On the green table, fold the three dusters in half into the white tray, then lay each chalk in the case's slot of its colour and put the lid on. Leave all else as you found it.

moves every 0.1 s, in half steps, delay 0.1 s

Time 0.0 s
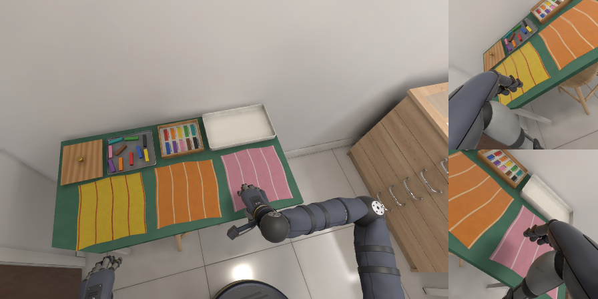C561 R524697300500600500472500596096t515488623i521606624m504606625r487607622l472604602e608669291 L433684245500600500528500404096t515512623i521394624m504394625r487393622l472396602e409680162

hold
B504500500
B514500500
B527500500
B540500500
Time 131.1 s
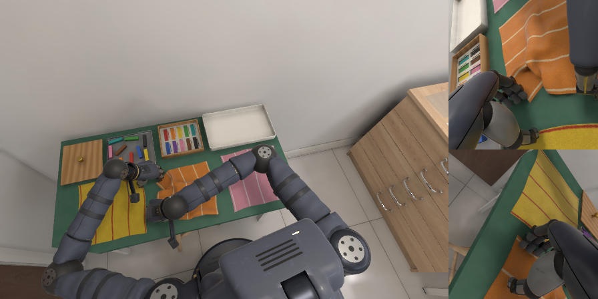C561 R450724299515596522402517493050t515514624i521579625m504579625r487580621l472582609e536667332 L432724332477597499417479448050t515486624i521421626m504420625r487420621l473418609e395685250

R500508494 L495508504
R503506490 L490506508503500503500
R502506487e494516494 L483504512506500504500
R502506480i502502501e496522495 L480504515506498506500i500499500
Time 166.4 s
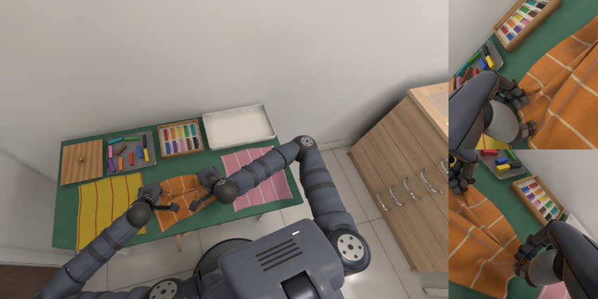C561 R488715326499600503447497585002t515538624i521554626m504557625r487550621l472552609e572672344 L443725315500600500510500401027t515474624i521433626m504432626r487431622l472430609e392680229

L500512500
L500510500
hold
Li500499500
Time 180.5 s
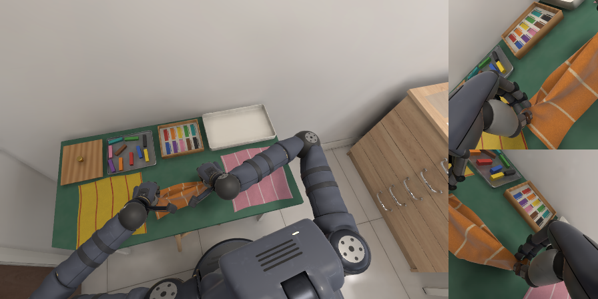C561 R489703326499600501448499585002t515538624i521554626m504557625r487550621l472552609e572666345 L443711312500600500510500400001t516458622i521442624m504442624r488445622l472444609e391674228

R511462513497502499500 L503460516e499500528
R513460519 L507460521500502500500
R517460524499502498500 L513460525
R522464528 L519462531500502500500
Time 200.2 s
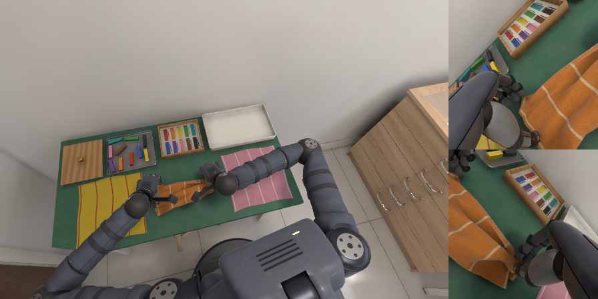C561 R490720333500600500450500587002t516538624i521554626m504557625r487550621l472552609e577677344 L441722321500600500511500401059t515490624i521416626m504416626r487417622l472415609e392682234

L501514502i500501500m500501500l500503500
L500516500t500495500i500503500m500502500
L500516500t500499500i500501500
L500514500t500495500i500504500m500503500r500504500l500503500
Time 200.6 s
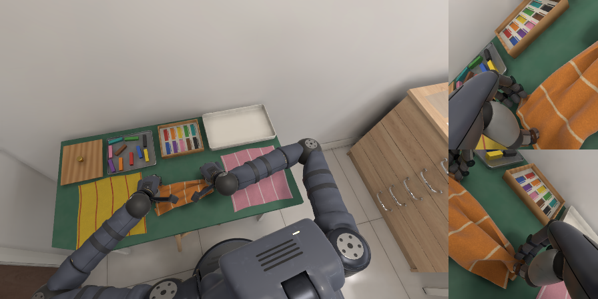C561 R490720333500600500450500587002t516538624i521554626m504557625r487550621l472552609e577677344 L441725322500600500510500401051t515485624i521419626m504419626r487420622l472418609e393683234

L500510500t500502500i501500500m500501500r500500499l500499500
Lt500505500i501496500m500497500r500496500l500496500
L500508500m500495500
L499508504t500505500i500495500
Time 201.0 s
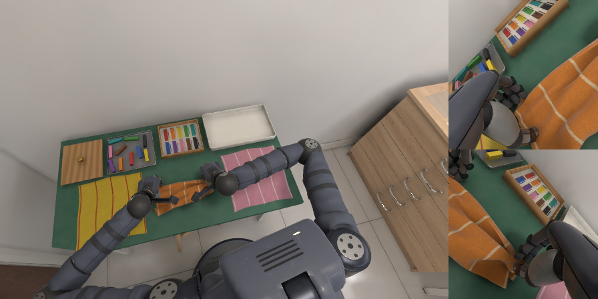C561 R490720333500600500450500587002t516538624i521554626m504557625r487550621l472552609e577677344 L441727322500600501511501401049t515485624i521421626m504421625r487420621l472417609e393684234

L500508506t500508500i500492500m500491501r500496500l501498500
L498508507i500494500m500492501r500498500l500498500
L498506507498498501500t500511500i500492499m500487501r500495500l501497500
L498506507i500498500m500487501r500497500l500497500
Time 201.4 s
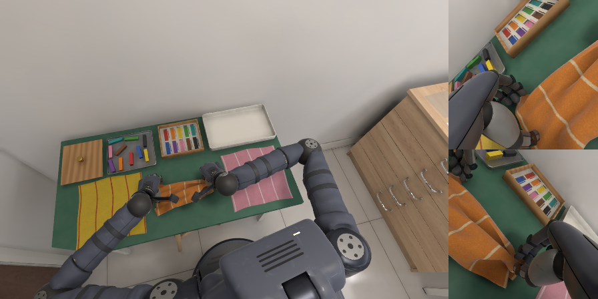C561 R490720333500600500450500587002t516538624i521554626m504557625r487550621l472552609e577677344 L441727324500600501511501401058t515489624i521413626m504419624r487415622l473414609e393684235

L498506507t500513499i500497500m500483500r500494500l501497499
L498506507m500484500l500496499
L499506504t500513498i500496500m500494500r500494500l500494498
L499506504t500514498i500495500m500500501r500494500
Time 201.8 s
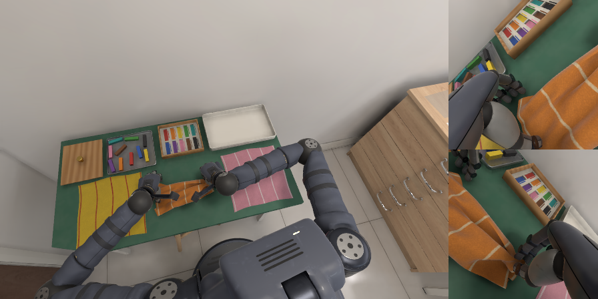C561 R490720333500600500450500587002t516538624i521554626m504557625r487550621l472552609e577677344 L441727325500600500511500401077t515498624i521409625m504402625r487409622l473411609e394686237

L499504504t500513498i500495500m500500501r500494500l499493497
L498504507499498498500t500503500i500494500m500498501r500495500l499495498
L498506507t500497502i500495500m500495501r500495500l500495498
L498506507t500496502i500496500m500492500r500496500l500496498
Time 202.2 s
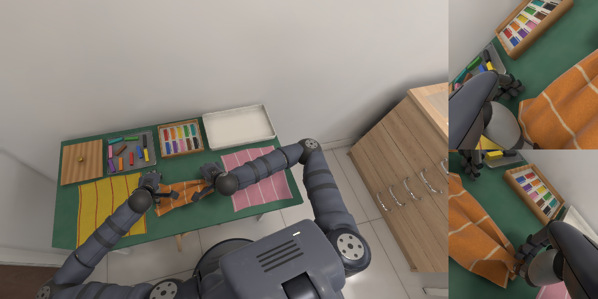C561 R490720333500600500450500587002t516538624i521554626m504557625r487550621l472552609e577677344 L441727327500600501512501401094t515512622i521403625m504404625r487402622l472402606e394686238

L498506507t500499501i500496500m500487500r500496500l500497498
L496506508m500487499r500497500
L496506508498498501500t500503499i500497499m500486499r500495500l500496498
L498506507m500488499
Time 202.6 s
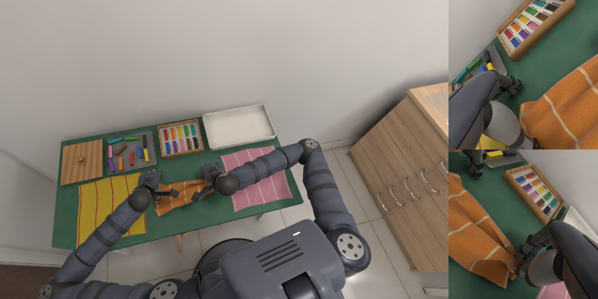C561 R490720333500600500450500587002t515538624i521554626m504557625r487550621l472552609e577677344 L440727328500600501512501401096t515510624i521397625m504398625r487397622l472400605e394687239

L499504504m500491499
L499500503m500496499
L501492502t501500500m500499500
L501484502t500499500i500497499m500505501
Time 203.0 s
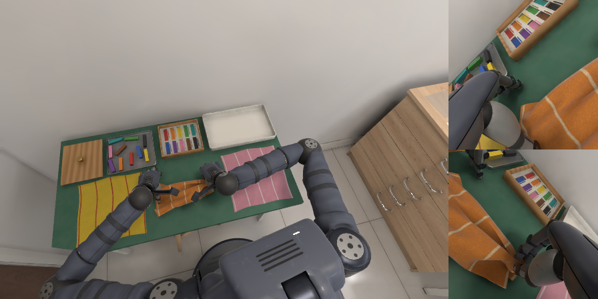C561 R490720333500600500450500587002t515538624i521554626m504557625r487550621l472552609e577677344 L440727329500600500513500401096t515514623i521397625m504385624r487393622l472396602e394687240

L500478500m500507501
L499478498m500507500
L502486499m500504500
hold
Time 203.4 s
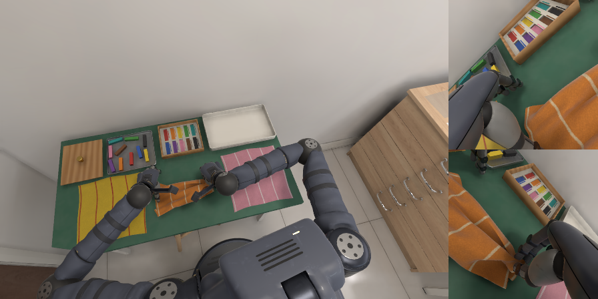C561 R490720333500600500450500587002t515538624i521554626m504557625r487550621l472552609e577677344 L440723329500600500513500401096t515513623i521394624m504392625r487393622l472396602e394686241

hold
hold
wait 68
L498498494t500497501i500503501m500503500r500503500l500502501
L499496490503502501500t500494502i500504501m500505500r500504500l500503502
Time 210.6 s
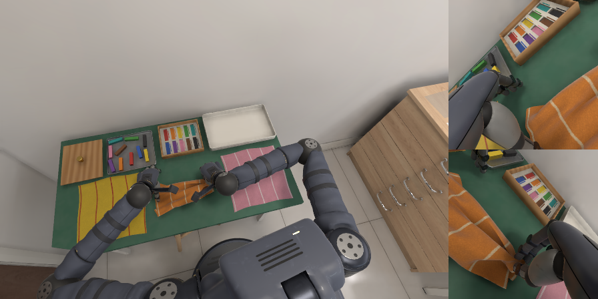C561 R490720333500600500450500587002t515538624i521554626m504557625r487550621l472552609e577677344 L440723329500600500513500401096t515512623i521394624m504394625r487393622l472396602e394686241

L500496489506502500500i500504501m500505500r500504500l500503502
L501496491506500500500t500493502m500501501r500506500l500503502
L502498493504500501500t500491501i500503501m500501500
L500500494504500501500t500496500i500506500m500505500r500504500l500504502
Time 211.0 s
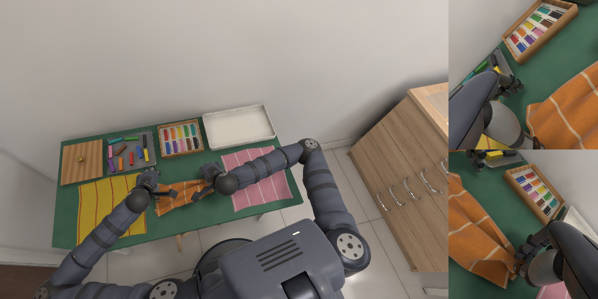C561 R490720333500600500450500587002t515538624i521554626m504557625r487550621l472552609e577677344 L440722327500600504512504401092t515505625i521399625m504398625r487400622l472401605e393685238

L499500492504500501500i500505500m500505500r500504500
L501500491504500501500t500499499m500505500r500504500l500503501
L502502493506500500500t500497499i500504499m500505500r500504500l500503501
L502502493506500500500t500496500i500504500m500505500r500504500l500503501
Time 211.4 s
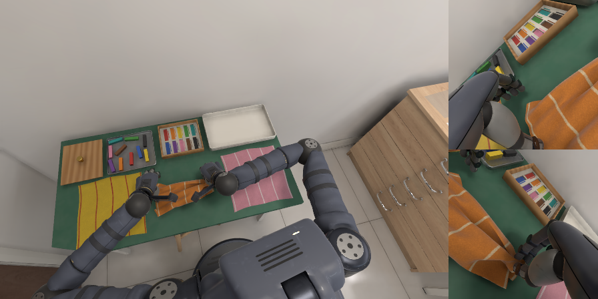C561 R490720333500600500450500587002t515538624i521554626m504557625r487550621l472552609e577677344 L440722325499600508512508401081t515500625i521404626m504404625r487405622l473406607e393683235

L501504491507500502500t500495500i500505500m500505500r500504500l500503501
L501504491509500501500t500494500i500506500m500505500r500504500l500505502
L501506491509500501500m500505500r500504500
L501508491509500501500t500495500i500505500m500505500r500504500l500506501
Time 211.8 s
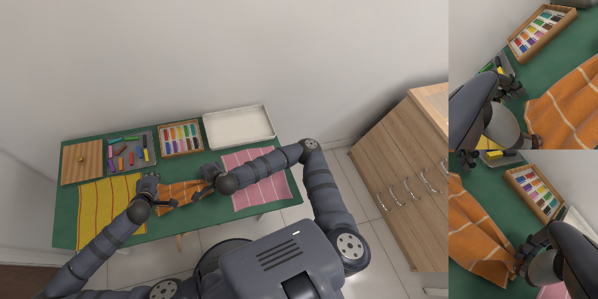C561 R490720333500600500450500587002t515538624i521554626m504557625r487550621l472552609e577677344 L440723324498599514512514402068t515494624i521412625m504411625r487410622l472410609e392682231

L501508491509500501500t500495500i500505500m500505500r500504500l500504500
L501508491511500500500t500499500i500501500m499500500r500505500
L502508493509500501500t500495500i500503500m500501500
L501508496506500500500t500499500i500501500m500503500
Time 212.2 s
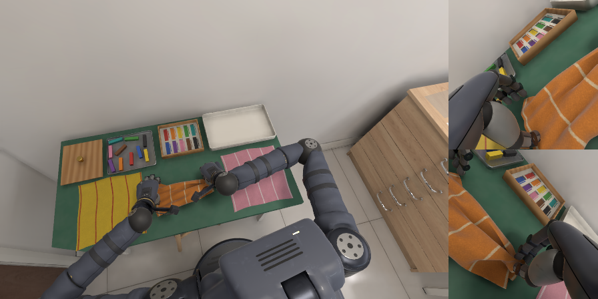C561 R490720333500600500450500587002t515538624i521554626m504557625r487550621l472552609e577677344 L440725322498598521512521403060t516490624i521416625m504415625r487416622l472415609e392680226

Lt500496500i500503500m500502500r500505500l500504500
L501508502t500499500i500501500m500502500r500501500l500501500
L498508505l500499500
L496508508i500499500
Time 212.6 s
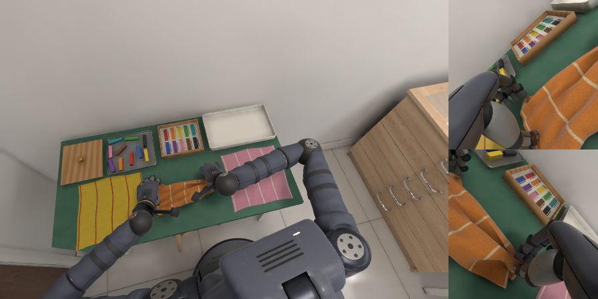C561 R490720333500600500450500587002t515538624i521554626m504557625r487550621l472552609e577677344 L441725322498597523512523403056t515489624i521418625m504417625r487419622l472417609e392680225

L497508510t500499500
L496508512r500499500
L494508513t500497501
L494508513t501495501
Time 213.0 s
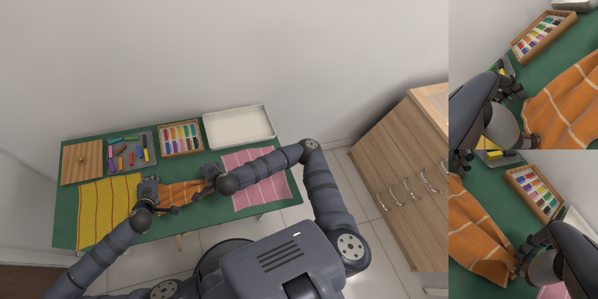C561 R490720333500600500450500587002t515538624i521554626m504557625r487550621l472552609e577677344 L440725323498597522512522403061t515494624i521418625m504417625r487417622l472415609e392681226

L494508513t500492501
L495510510503500501500t500489500
L495510510t500487500
Lt500485500
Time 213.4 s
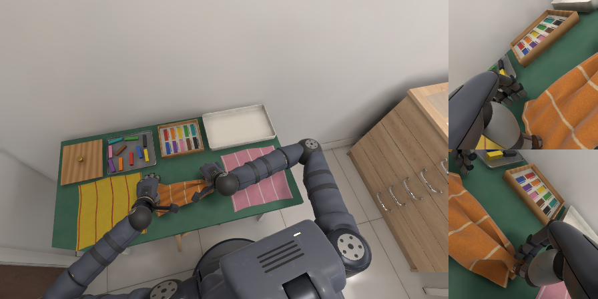C561 R490720333500600500450500587002t515538624i521554626m504557625r487550621l472552609e577677344 L440724324498598522512522403064t516497624i521418625m504417625r487417622l472415609e392681227

Lt499484500
Lt499483500
Lt500485499
Lt500488499
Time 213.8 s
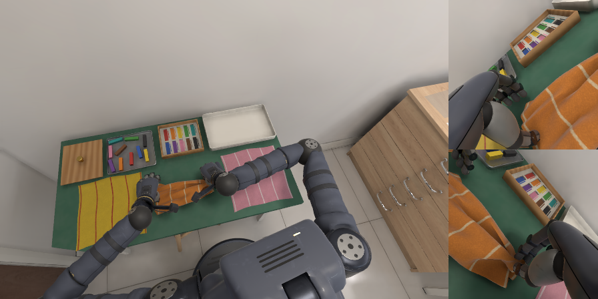C561 R490720333500600500450500587002t515538624i521554626m504557625r487550621l472552609e577677344 L440725325498598522512522403056t515489625i521418625m504417625r487417622l472415609e392682227

hold
Lt500495500
Lt500498500
Lt501500500
Lt501502500
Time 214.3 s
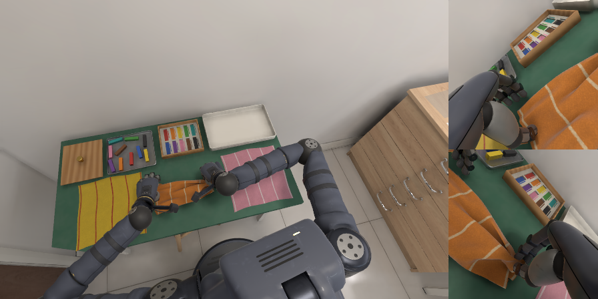C561 R490720333500600500450500587002t515538624i521554626m504557625r487550621l472552609e577677344 L440725325497597523512523403049t515481624i521418625m504417625r487417622l472415609e392682227

L498502501t501502500i500501500m500501500r500501500l500501500
L500500500497500499500t501503500
L500500500494500500500i500503500m500503500r500503500l500503500
L500500500491500499500t500504501
L500502500489500500500t500501500i500501500m499500500r500506500l500505500
L500502500489500500500t500495500i500502500m500501500l500505500
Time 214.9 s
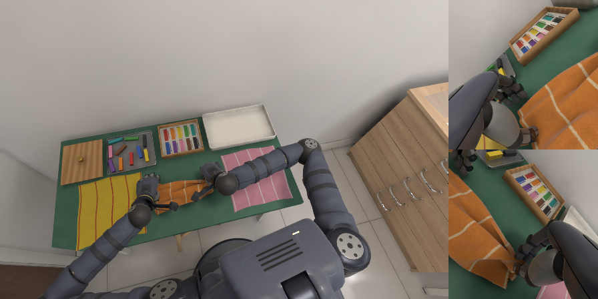C561 R490720333500600500450500587002t515538624i521554626m504557625r487550621l472552609e577677344 L440725325498598519512519402048t515483624i521420625m504420625r487420622l472418609e393682229

L501502497491500499500t500498500i500503500m500503500l500502500
L499502498496500499500t499498500i500505500m500505500r500502500l500502500
L498502501497500499500t499497500i500505500m500505500r500504500l500504500
L499500503497500499500i500505500m500505500
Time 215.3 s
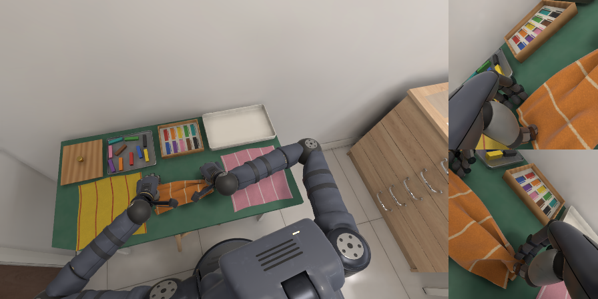C561 R490720333500600500450500587002t515538624i521554626m504557625r487550621l472552609e577677344 L439726325498599513512513402043t515481624i521423625m504423625r487424622l472422609e393683231

L499500504t500497500i500505500m500505500r500505500l500505500
L499500504t500497500i500504500m500505500
L499500504498500501500t500497500i500502500m500501500r500504500l500504500
L499498504t500494499i500502499m500501499r500504500l500504500e499496509
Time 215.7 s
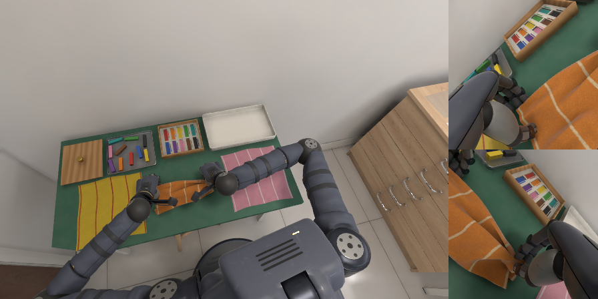C561 R490720333500600500450500587002t515538624i521554626m504557625r487550621l472552609e577677344 L439726325499599511512511401034t515478624i521429625m504429625r487430622l472428609e393683231

L499498504496500499500t500494499i500502499r500504500l500504500
L499498504496502499500i500502500m500501500
L499500504
L501500502i500501500m500501500r500501500
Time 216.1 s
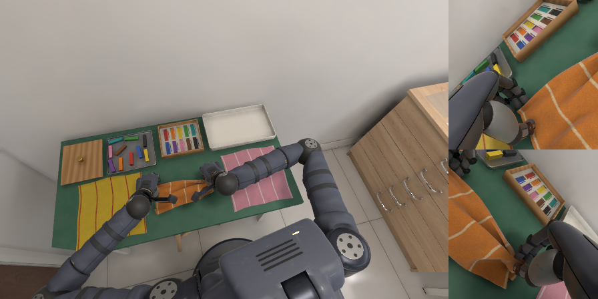C561 R490720333500600500450500587002t515538624i521554626m504557625r487550621l472552609e577677344 L439725326499600509512509401026t515472623i521432625m504430625r487434622l472432609e393683233

Lt500499500i500502500m500502500r500501500l501502500
Lr500502500
Lt500498500
Li500501500m500501500l500501500
L500498500493500498500t500499500
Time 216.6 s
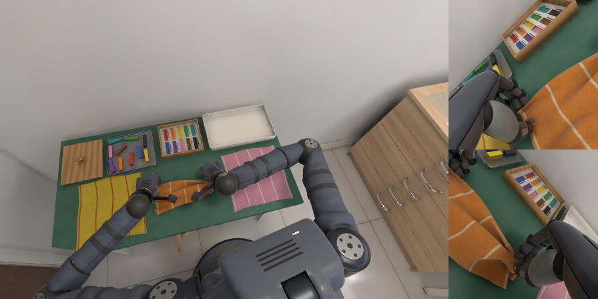C561 R490720333500600500450500587002t515538624i521554626m504557625r487550621l472552609e577677344 L439726327499600509511509401022t515470623i521434625m504432625r487437622l473434609e393683234

L498496501485500499500t500502500i500499500r500497500l500498500
L500496500485500499500t500507501i500495500m500497500r500493500l500492500
L501498497t500505501i500498500m500499500r500495500l500495500
L502500493504498501500t500509501i500493501m500494501r500492500l500491500
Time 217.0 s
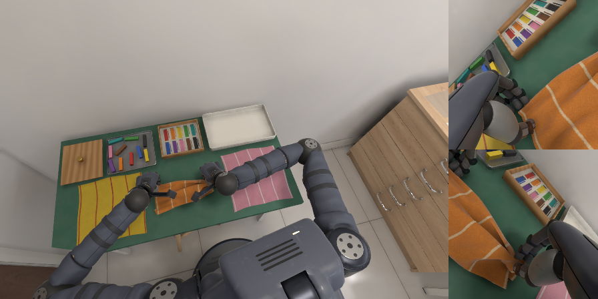C561 R490720333500600500450500587002t515538624i521554626m504557625r487550621l472552609e577677344 L439725326500600500511500401027t515473624i521432625m504431625r487432622l473430609e393684237

L500504489511498502500t500503500i500498500m500498500r500497500l500498500
L501504491516498503500t500505500i500495500m500495500r500495500l500495500
L502506493520498502500t500503500
L501506496515500501500
